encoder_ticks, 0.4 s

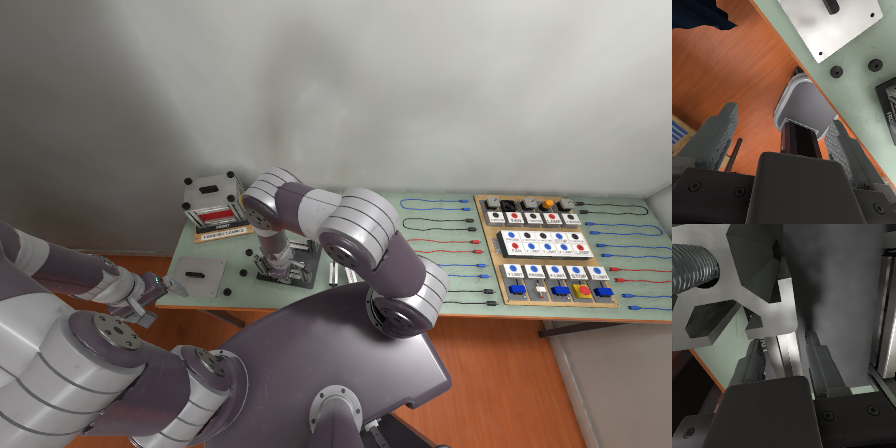R joints -36 44 48 80 0 8 -21, 333 11 35, -1 0 -100, 84 -55 0, 44. L joints 28 16 28 122 0 14 -13, 310 322 216, 1 0 -100, 25 -97 0, 94. Torso joints 827. Base. Camera 3 -24 885, 45 -20 -87, -39 -92 0
1638,2550,2599,2956,2054,2139,1808,44,2366,2228,2364,3434,2045,2207,1898,94,827,0,0,2048

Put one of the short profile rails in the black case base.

1637,2469,2594,3015,2053,2165,1809,44,2366,2228,2364,3434,2045,2207,1898,94,827,0,0,2048
